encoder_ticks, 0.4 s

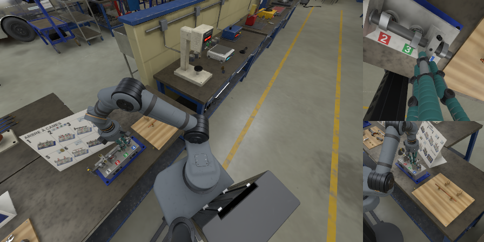R joints 25 -77 47 86 -14 55 -54, 465 273 147, 0 1 -100, 100 3 0, 19. Torso joints 838. Base. Camera 2 131 852, 49 -30 -81, -52 -85 0
2338,1167,2585,3022,1888,2671,1428,19,838,0,0,2048

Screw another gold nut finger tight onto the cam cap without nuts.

2329,1175,2587,3025,1887,2668,849,19,840,0,0,2048
